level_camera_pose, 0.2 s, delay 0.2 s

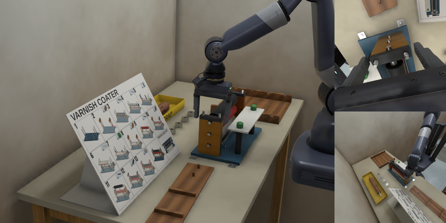R 153 562 1387, -1 100 -1, -91 -1 41, 92. Base. Camera 705, 1 37 93, 100 -2 0
R538641597499600499409499541092 B500500500

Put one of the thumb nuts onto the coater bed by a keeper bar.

R538633597499600499409500541092
